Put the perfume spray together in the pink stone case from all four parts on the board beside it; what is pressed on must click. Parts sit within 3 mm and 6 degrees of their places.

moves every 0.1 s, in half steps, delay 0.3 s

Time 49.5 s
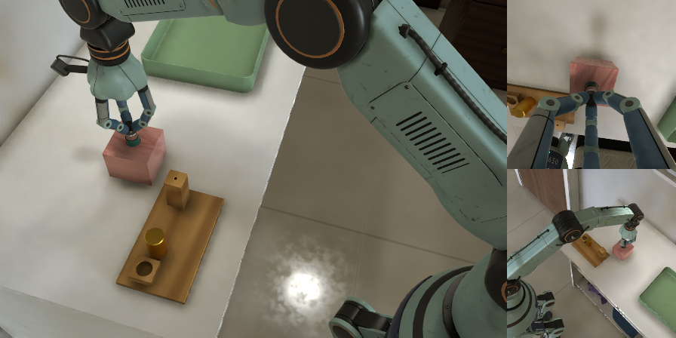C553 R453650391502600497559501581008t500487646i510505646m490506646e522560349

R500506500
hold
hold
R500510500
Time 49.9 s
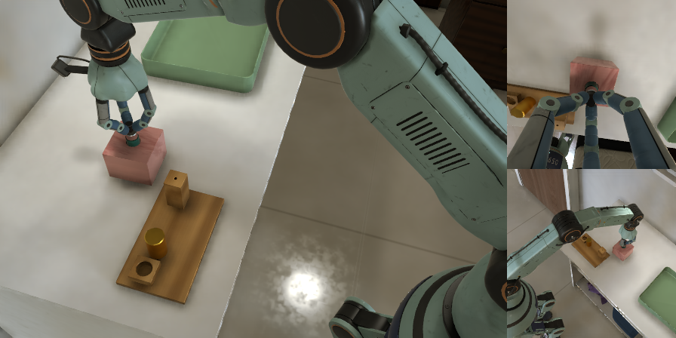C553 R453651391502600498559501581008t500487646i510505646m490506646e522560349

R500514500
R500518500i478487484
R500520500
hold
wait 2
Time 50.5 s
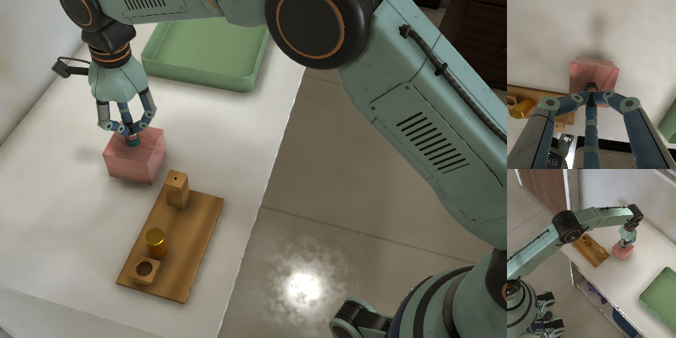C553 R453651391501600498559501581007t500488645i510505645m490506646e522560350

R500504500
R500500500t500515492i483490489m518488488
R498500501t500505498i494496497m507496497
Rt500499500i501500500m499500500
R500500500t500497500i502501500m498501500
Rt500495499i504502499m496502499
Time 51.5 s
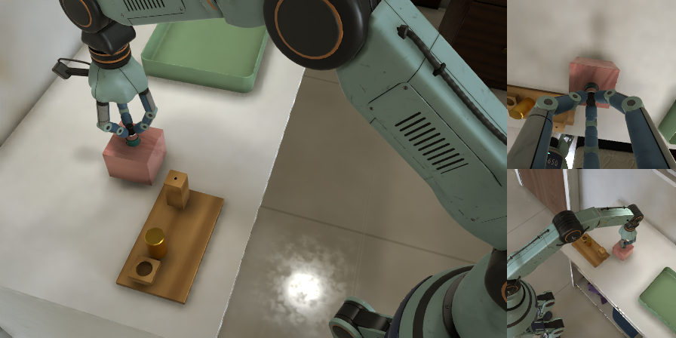C553 R453652391502600497559501581014t500484646i513507646m487507646e522561350

R500480500t500491501i508505501m492505501
R503462492t500492500
R511462461m495503500
R522470428i502501500
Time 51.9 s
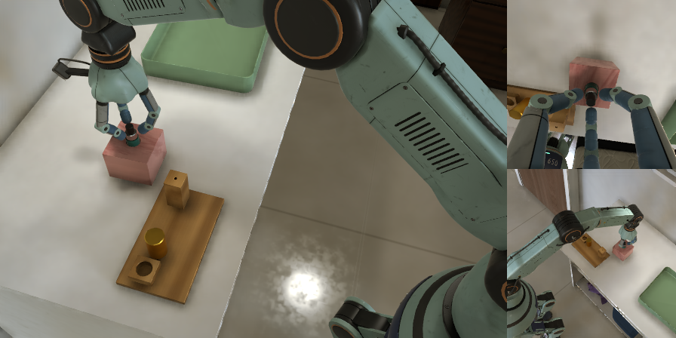C553 R453652391502600497559501581029t500477646i520511646m480511646e522560350

R529482407503500501500
R531492401
R531500401
R529502402500500500500
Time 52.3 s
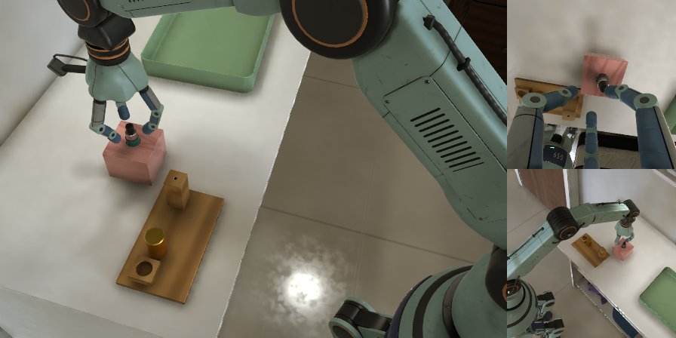C553 R455645383501600498559501581045t500469646i526515647m473515647e526552345

R528508405
R528518410
R523538421500500500500
R518552439
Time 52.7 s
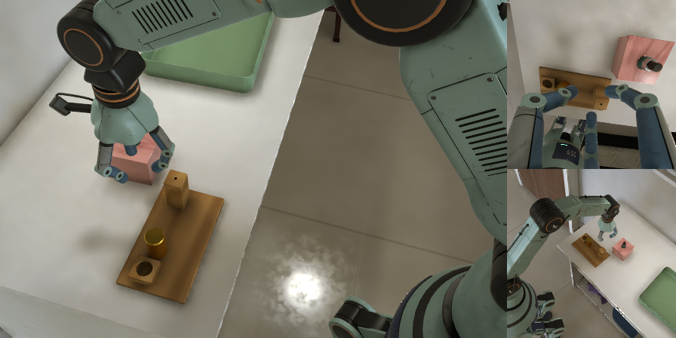C553 R462644361501600499559500581046t500469646i527515647m473515647e533540334

R512552462
R505542484498500501500
R502524495
R500508500
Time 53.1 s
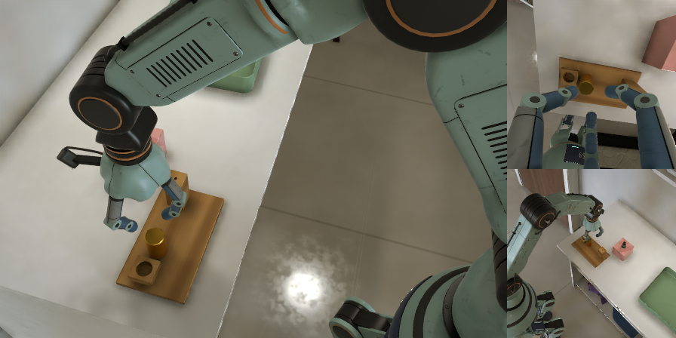C553 R467652344500600500559500581046t500469646i527515647m473516647e534537328

hold
hold
R500520500i499499500m502499500
R503542501t500504499i494496498m507496498
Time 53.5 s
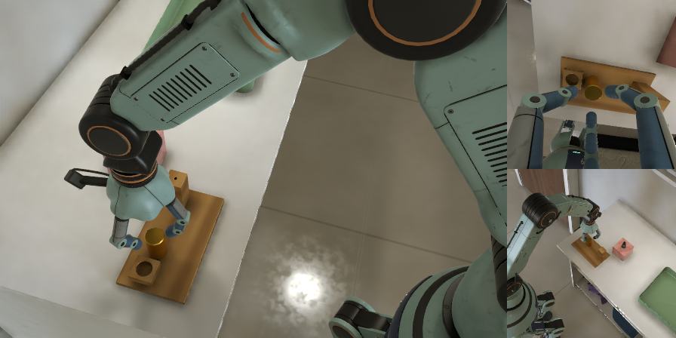C553 R468657342500600500559500581046t500469646i527515647m473516647e532539328

R503544501t500504500i495497500m505497500
R503534501t500504500i496498500m504498500
R500518500t500503501i497499501m503498501
Rt500504500i496498500m504498500
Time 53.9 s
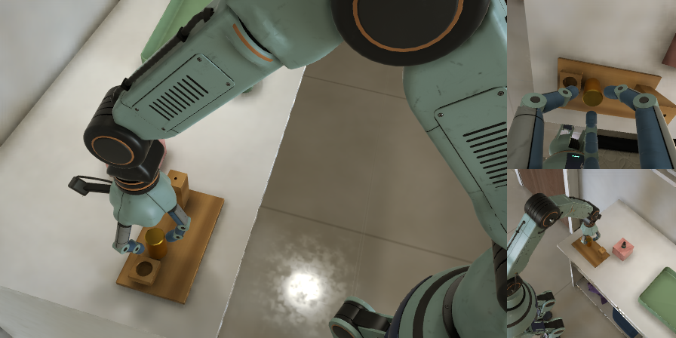C553 R468663342500600499559500581040t500471646i524514646m476514646e530541328

Rt500505500i496498500m505497500
Rt500505500i498499500m501500500
Rt500505500i500500499
Rt500505498i492495496m509495496
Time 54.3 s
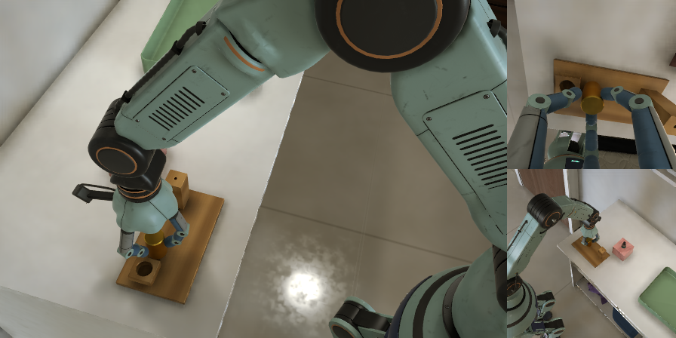C553 R468667342500600499559500581031t500476647i520512647m480512647e528543329

Rt500512494i481489490m520488490
Rt500519489i473484483m528483482
R500496500t500520489i473485483
R501478502i473486484
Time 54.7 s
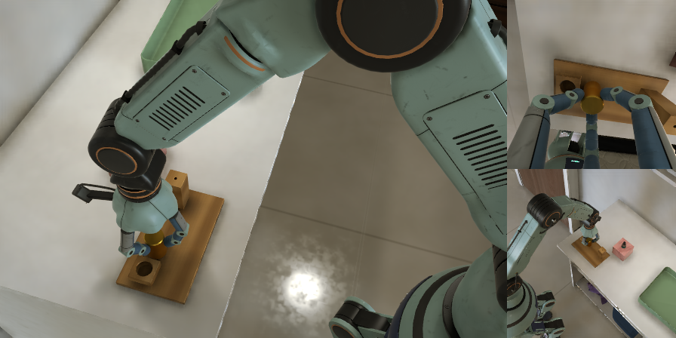C553 R468666342500600499559500581028t500479647i520511646m481511647e528543329

R501454502501498502500t500519490m527485483
R496426511
R492408524
R487410545
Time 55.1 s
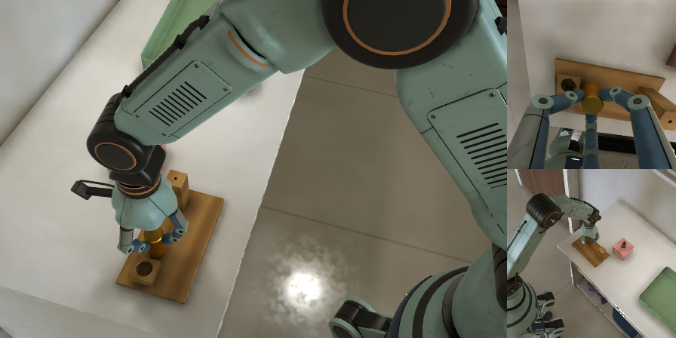C553 R468663342500600500559500581025t500480646i518510646m482510646e529542329

R479422565
R473444583
R468464597
R467482602
